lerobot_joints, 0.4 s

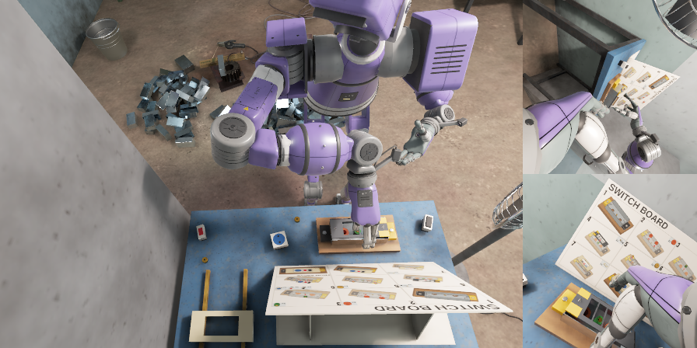R joints 129 28 -104 126 54 -83 105, 455 -7 947, 0 4 -100, 100 0 0, 96, tips 15 -12 123, 23 105 125, 6 105 125, -10 40 66. L joints -37 15 17 131 -38 57 -143, 214 158 952, 34 -63 70, -69 34 64, 96, tips 15 12 123, 21 -106 124, 4 -106 125, -13 -107 122. Torso joints 399. Base. Camera 758 -184 1732, -51 -10 -86, -1 99 -12
{"right_j1.pos": 128.6, "right_j2.pos": 27.7, "right_j3.pos": -103.9, "right_j4.pos": 126.3, "right_j5.pos": 54.3, "right_j6.pos": -82.6, "right_j7.pos": 104.5, "right_grip.pos": 100, "right_thumb_x.pos": 15.5, "right_thumb_y.pos": -11.5, "right_thumb_z.pos": 123.1, "right_index_x.pos": 23.5, "right_index_y.pos": 104.6, "right_index_z.pos": 124.7, "right_middle_x.pos": 6.1, "right_middle_y.pos": 105.3, "right_middle_z.pos": 125.1, "right_ring_x.pos": -9.9, "right_ring_y.pos": 40.3, "right_ring_z.pos": 66.0, "left_j1.pos": -37.0, "left_j2.pos": 14.6, "left_j3.pos": 16.9, "left_j4.pos": 130.8, "left_j5.pos": -37.9, "left_j6.pos": 57.4, "left_j7.pos": -143.3, "left_grip.pos": 100, "left_thumb_x.pos": 15.0, "left_thumb_y.pos": 12.0, "left_thumb_z.pos": 123.1, "left_index_x.pos": 21.1, "left_index_y.pos": -105.7, "left_index_z.pos": 124.2, "left_middle_x.pos": 4.0, "left_middle_y.pos": -106.2, "left_middle_z.pos": 125.3, "left_ring_x.pos": -12.5, "left_ring_y.pos": -106.9, "left_ring_z.pos": 121.6, "t1.pos": 398.6, "forward.pos": 0.0, "left.pos": 0.0, "turn_left.pos": 0.0}

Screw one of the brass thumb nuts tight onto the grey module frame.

{"right_j1.pos": 129.8, "right_j2.pos": 38.1, "right_j3.pos": -107.5, "right_j4.pos": 134.7, "right_j5.pos": 45.3, "right_j6.pos": -73.6, "right_j7.pos": 96.1, "right_grip.pos": 78, "right_thumb_x.pos": 15.2, "right_thumb_y.pos": 1.4, "right_thumb_z.pos": 124.1, "right_index_x.pos": 23.8, "right_index_y.pos": 91.0, "right_index_z.pos": 125.5, "right_middle_x.pos": 6.4, "right_middle_y.pos": 88.7, "right_middle_z.pos": 125.3, "right_ring_x.pos": -9.9, "right_ring_y.pos": 40.3, "right_ring_z.pos": 66.1, "left_j1.pos": -36.9, "left_j2.pos": 14.6, "left_j3.pos": 16.7, "left_j4.pos": 130.5, "left_j5.pos": -38.0, "left_j6.pos": 57.5, "left_j7.pos": -143.4, "left_grip.pos": 100, "left_thumb_x.pos": 15.0, "left_thumb_y.pos": 12.0, "left_thumb_z.pos": 123.1, "left_index_x.pos": 21.1, "left_index_y.pos": -105.6, "left_index_z.pos": 124.2, "left_middle_x.pos": 3.9, "left_middle_y.pos": -106.2, "left_middle_z.pos": 125.3, "left_ring_x.pos": -12.6, "left_ring_y.pos": -106.9, "left_ring_z.pos": 121.5, "t1.pos": 400.2, "forward.pos": 0.2, "left.pos": 0.1, "turn_left.pos": 0.0}
